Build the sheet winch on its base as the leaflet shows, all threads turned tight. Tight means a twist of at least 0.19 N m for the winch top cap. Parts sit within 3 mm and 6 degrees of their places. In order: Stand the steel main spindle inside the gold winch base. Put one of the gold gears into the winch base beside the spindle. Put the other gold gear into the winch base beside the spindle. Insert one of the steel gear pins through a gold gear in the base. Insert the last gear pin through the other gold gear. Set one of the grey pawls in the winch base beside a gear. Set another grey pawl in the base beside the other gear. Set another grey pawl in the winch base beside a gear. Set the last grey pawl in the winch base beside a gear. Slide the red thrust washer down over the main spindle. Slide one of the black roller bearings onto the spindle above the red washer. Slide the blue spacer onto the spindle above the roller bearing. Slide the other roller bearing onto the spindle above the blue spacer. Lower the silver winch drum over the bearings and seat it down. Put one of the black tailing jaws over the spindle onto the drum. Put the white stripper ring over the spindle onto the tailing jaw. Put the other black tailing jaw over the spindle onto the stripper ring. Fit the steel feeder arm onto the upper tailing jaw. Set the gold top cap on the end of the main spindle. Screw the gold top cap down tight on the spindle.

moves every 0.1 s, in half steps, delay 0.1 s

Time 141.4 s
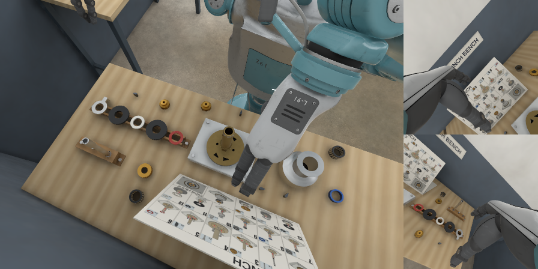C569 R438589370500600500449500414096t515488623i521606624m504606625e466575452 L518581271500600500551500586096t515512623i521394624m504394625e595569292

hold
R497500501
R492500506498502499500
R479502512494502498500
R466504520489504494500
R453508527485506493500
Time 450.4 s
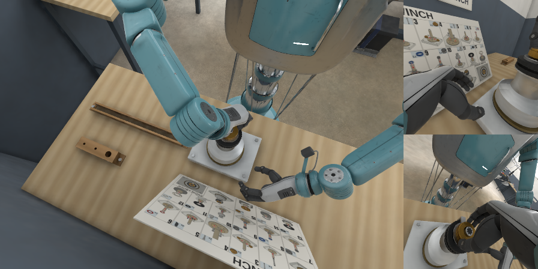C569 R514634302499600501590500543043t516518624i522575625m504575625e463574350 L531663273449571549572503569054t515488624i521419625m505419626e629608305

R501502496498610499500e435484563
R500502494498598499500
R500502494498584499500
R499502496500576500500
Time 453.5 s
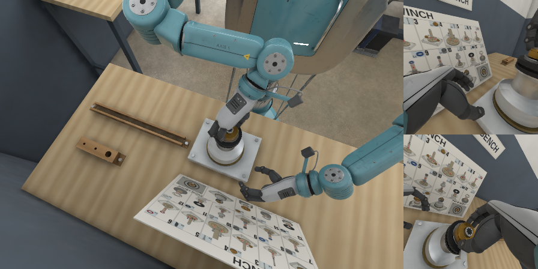C569 R514634301500600499417500444043t515516624i521573625m504574625e469582348 L532663273449571549572503569054t515488624i521419625m505419626e629608305

R496502499502492501500t499499500i500502500m500502500e492478498
R498502499500472500500t499499500i500503500m500503500e478482510
R498502499500446500500t499499500i500503500m500504500
R499502502500418500500t500497499i500507500m500506500
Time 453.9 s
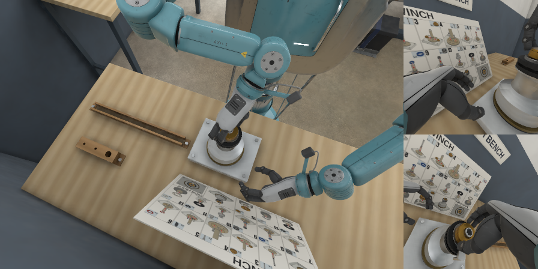C569 R514634300500600500423500436048t515512625i522575625m504576625e467578348 L532663273449571549572503569054t515488624i521419625m505419626e629608304

R500500500500396500500
R502500501500384500500t500499500
R502500501500382500500t500501500
R501498503500390500500e453460548
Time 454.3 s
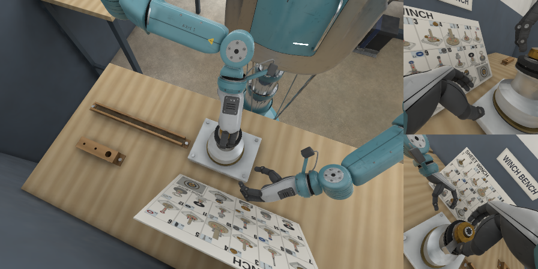C569 R514634301499600501492501400057t514510624i522582625m504582625e454573358 L531663273449571550572503569054t515488624i521419625m505419626e629608305

R501498503501398498500
R502498501501410498500
R500498500499424497500
R500498500499432497500
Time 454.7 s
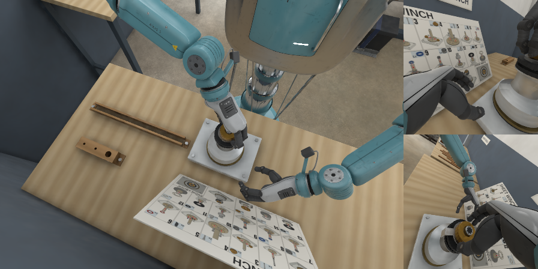C569 R514634301499600501552502415056t515511624i522582625m504582625e447564364 L531663273449571549572503569054t515488624i521419625m505419626e629608305

R501498498500434500500
R501500498500430500500e509534490
R502500501500426500500e513570492
R501500504501420498500
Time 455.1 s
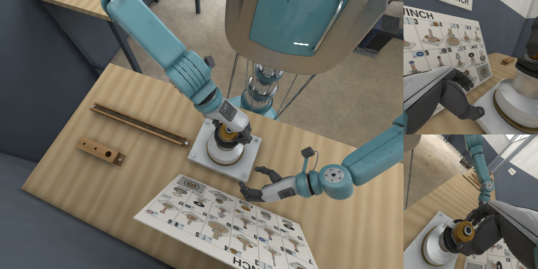C569 R514634301499600500589501455056t515511624i522582625m504582625e448564363 L532663273449571549572503569054t515488624i521419625m505419626e629608305

R499500504501406498500
R499500502500392500500
R499500502500386500500
R499500502500384500500
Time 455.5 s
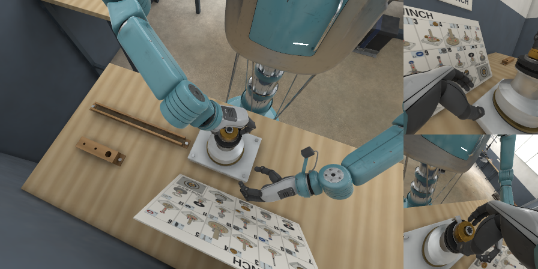C569 R514634302500600500597500524056t515511624i522582625m504582625e456574355 L531664273449571549572503569054t515488624i521419625m505419626e629608305

R499502502499382502500e599486429
R498502499499382502500
R496498499499384502500e594478451
R496500499499388504500
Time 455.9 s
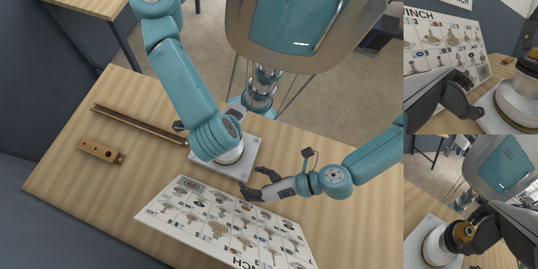C569 R514634302502600501547499588056t515511624i522582625m504582625e476573342 L532663273449571549572503569054t515488624i521419625m505419626e629608305

R494500498497404503500
R497500497499428504500
R497500497499460502500
R498500499499486502500
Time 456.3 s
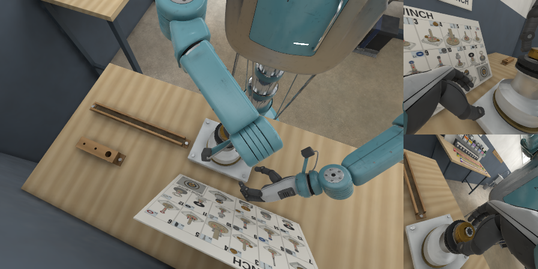C569 R513634302500600501487499599056t515511624i522582625m504582625e488571337 L531663273449571549572503569054t515488624i521419625m505419626e629608305

hold
hold
Rt501504500i500497500m500498500
Rt501506500i500495500m500495500
R500500500500502500500
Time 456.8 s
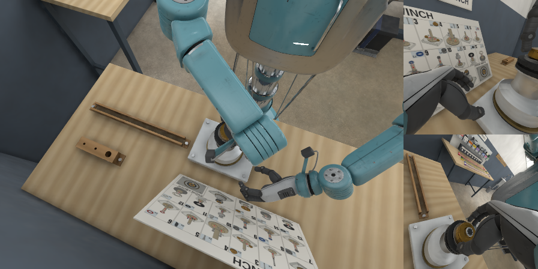C569 R513634302500600500485500599056t515511624i522582625m504582625e488570337 L531663273449571549572503569054t515488624i521419625m505419626e629608305

R500500500500504500500t500505500i500495500m500495500
R500500500500504500500t500499500i500495500m500495500
R500500500500508500500i500495500
R500500500500526500500t501507500m500499500
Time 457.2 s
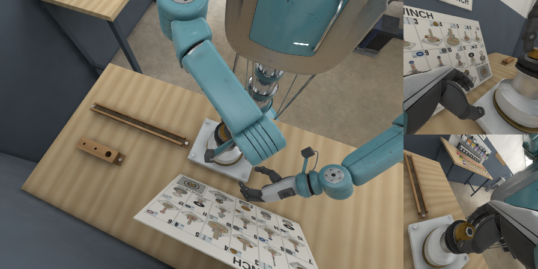C569 R513634302500600500487500599047t515515624i522576625m504576625e488570337 L532663273449571549572503569054t515488624i521419625m505419626e629608305

R501502498500550500500t502524496i499488497m500495498
R503502499498576499500t503537490i499480494m500490497
R502502501498596499500t504538488i498476493m501487496
R504502501500606500500t503538488i498474493m501485496e423510536
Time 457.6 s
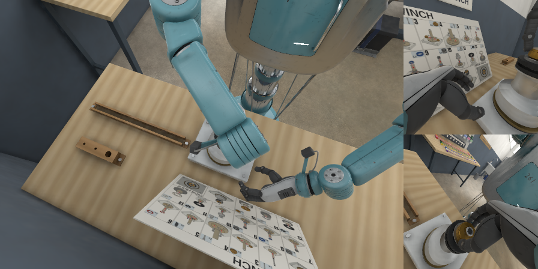C569 R513634302500600500520500598043t515518624i522575625m504576625e484572338 L532663273449571549572503569054t515488624i521419625m505419626e629608305

R504502499500608500500
R503502499500606500500t503538487
R503502497498606499500e413506562
R502502494498608499500
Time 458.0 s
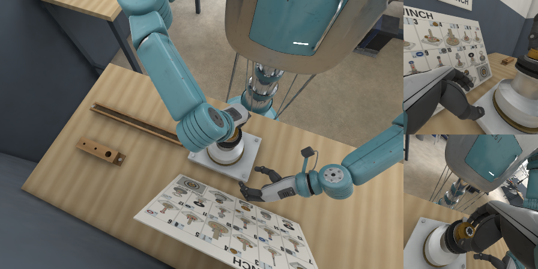C569 R514634302499600500583501556042t516518624i521574625m504575625e467575347 L531663273449571549572503569054t515488624i521419625m505419626e629608305

R502502494498606499500e426492566
R502502494498600499500
R500504494498594499500
R500504494498588499500e465468537
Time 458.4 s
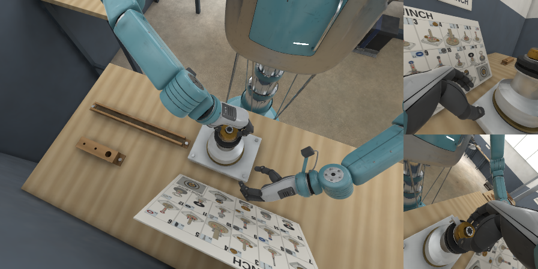C569 R514634302499600501599501484042t517518624i521574625m504574625e452573360 L531663273449571549572503569054t515488624i521419625m505419626e629608305

R497504495497580501500e477472524
R499504496499576502500e487508521
R498502493500570500500t500539487e494538519
R498502493498564499500
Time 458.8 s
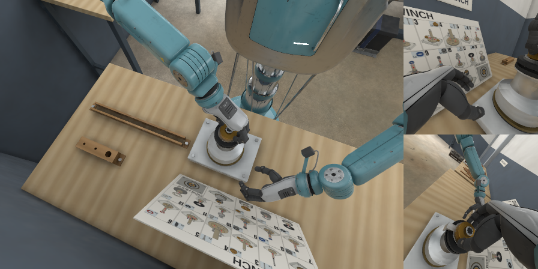C569 R514634302500600501573501431041t517518624i521574625m504574625e446570366 L532663273449571549572503569054t515488624i521419625m505419626e629608305

R498502493497542501500
hold
hold
hold
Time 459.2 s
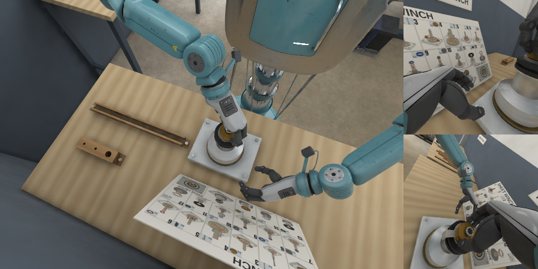C569 R515634302501600500549500413042t514517624i521573625m504574625e446575368 L532663273449571549572503569054t515488624i521419625m505419626e629608305

R496502494499512502500
R494502494499526504500
R494502494499540504500
R494502494499548502500
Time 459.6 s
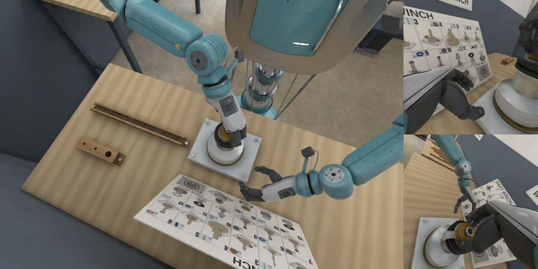C569 R515634302501600501544500410042t514517624i522573625m504574625e447576368 L532663273449571549572503569054t515488624i521419625m505419626e629608304

R494502494499554502500
R492502493499556502500
R490502492499556504500t507539487i498477493
R487502494499554504500
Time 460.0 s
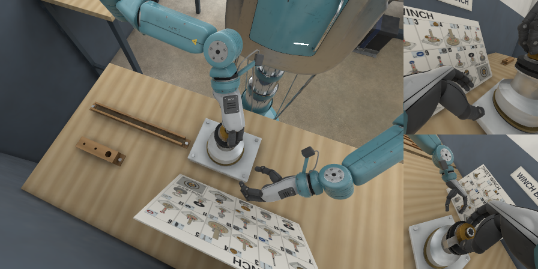C569 R515634302502600500507500400041t510517624i522572625m505575625e450581365 L532663273449571549572503569054t515488624i521419625m505419626e629608305

R487502494501542504500t511539487e522508478
R489504496501530504500e516502482
R489506496499524502500t513540487
R492512499501520503500t509537487i498478493m500486497
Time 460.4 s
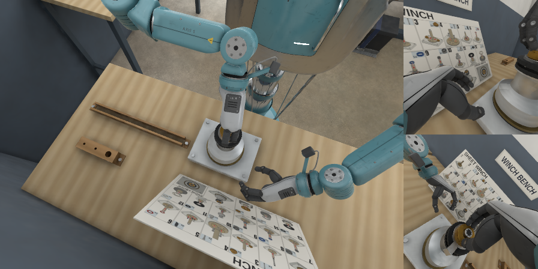C569 R515633301501600500478500402032t509522623i522567624m505571624e455583361 L532663273449571549572503569054t515488624i521419625m505419626e629608305

R489512501501520503500
R498502499500496500500
hold
hold
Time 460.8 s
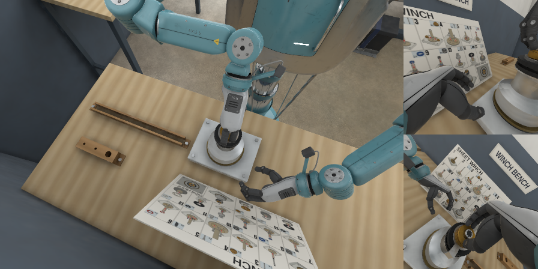C569 R515633300501600499469499405031t506522623i522566625m505571625e456584360 L532663273449570550572503569054t515488624i521419625m505419626e629608305

hold
hold
Rt510536488i499480492m500487496 L505492491
Rt509525494i499488496m500492498 L511484480
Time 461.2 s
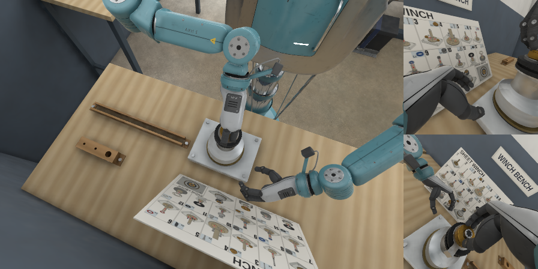C569 R515632300502600499474499403031t508522623i521566625m504571625e455584360 L532663273449571549572503569054t515488624i521419625m505419626e629608304

R498502499t508508499i500501499m500500499 L517474468
R498500499t507497500i500508500m500504500 L520470464
R498488499t508496501i499509501m500505501 L519472468
R500474500t508495501i499509501 L514482477
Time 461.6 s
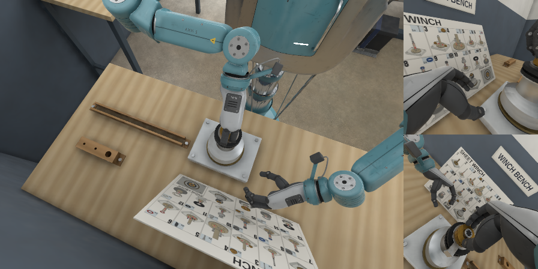C569 R515632301502600499474500403033t509522624i522568625m504571624e455584360 L535659268449571549572503569054t515488624i521419625m505419626e630605303

R504452508t503497500i500504500m500502500 L506490487
R505436516t500499500i500501500e494466492 L501496496
R507434525500500500500t499501500i500499500e494462492
R507440530i500499500
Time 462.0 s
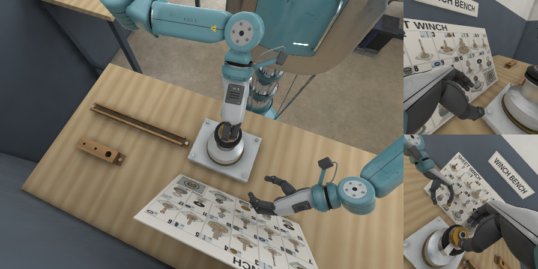C569 R515623302502600499474500404043t516518624i521576625m504575625e455580359 L537656265449571550572503569054t515488624i521419625m505419626e631604302

R507454525m500499500
R505470516
R504486508
hold
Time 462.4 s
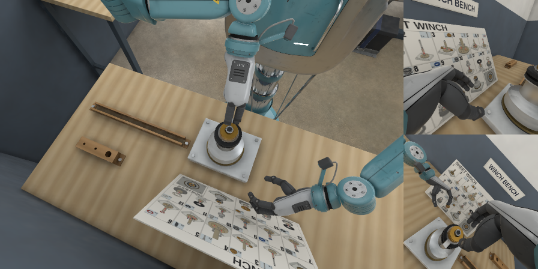C569 R517613307502600499474499404041t515519624i521575625m504575625e454575358 L537656265449571550572503569054t515488624i521419625m505419626e631604302

hold
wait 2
Rt500499500i500501500
Rt500493501i499509501m500491497
Rt500482501i497520501m500478480
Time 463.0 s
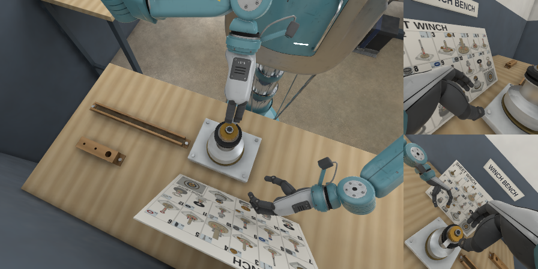C569 R517613308502600499474500404042t515518624i521576625m504574625e454574358 L537656265449571549572503569054t515488624i521419625m505419626e631604302

Rt500474500i495523500m501471461
Rt500476498i495521497m502479456
Rm501492471
hold
